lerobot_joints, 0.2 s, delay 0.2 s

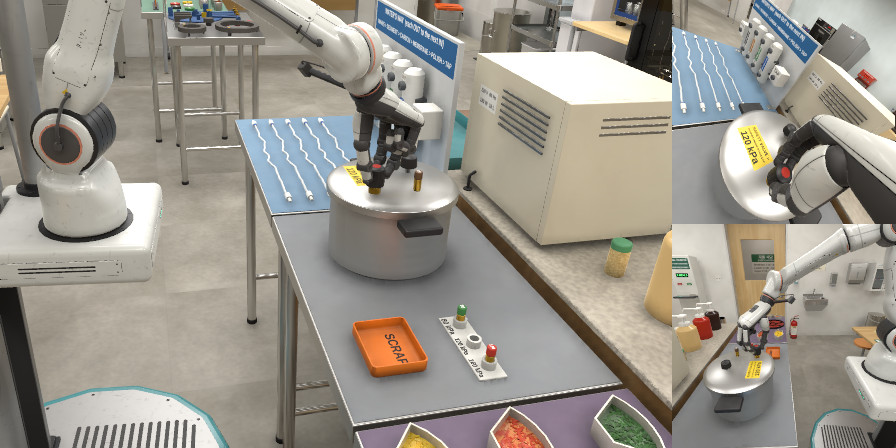R joints 12 11 108 29 54 -94, 618 9 223, -1 1 -100, 74 67 0, 26, tips 22 42 176, 34 87 178, 9 89 177, -14 58 81, -31 59 73. Torso joints 521. Base. Camera 333 -1186 735, 15 87 -46, 99 -15 5
{"j1.pos": 11.7, "j2.pos": 11.4, "j3.pos": 107.8, "j4.pos": 28.6, "j5.pos": 53.8, "j6.pos": -94.2, "grip.pos": 19, "thumb_x.pos": 21.7, "thumb_y.pos": 41.6, "thumb_z.pos": 176.4, "index_x.pos": 34.3, "index_y.pos": 87.5, "index_z.pos": 177.5, "middle_x.pos": 8.7, "middle_y.pos": 89.5, "middle_z.pos": 177.5, "ring_x.pos": -13.9, "ring_y.pos": 58.3, "ring_z.pos": 81.0, "little_x.pos": -30.8, "little_y.pos": 58.6, "little_z.pos": 73.1, "t1.pos": 521.3, "forward.pos": 0.0, "left.pos": 0.0, "turn_left.pos": 0.0}

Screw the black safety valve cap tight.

{"j1.pos": 6.9, "j2.pos": 4.9, "j3.pos": 115.7, "j4.pos": 23.6, "j5.pos": 33.3, "j6.pos": -57.7, "grip.pos": 8, "thumb_x.pos": 23.5, "thumb_y.pos": 66.8, "thumb_z.pos": 168.8, "index_x.pos": 32.1, "index_y.pos": 76.2, "index_z.pos": 173.8, "middle_x.pos": 7.8, "middle_y.pos": 78.3, "middle_z.pos": 172.9, "ring_x.pos": -14.4, "ring_y.pos": 60.9, "ring_z.pos": 79.1, "little_x.pos": -30.7, "little_y.pos": 59.5, "little_z.pos": 72.4, "t1.pos": 521.3, "forward.pos": 0.1, "left.pos": 0.0, "turn_left.pos": 0.0}
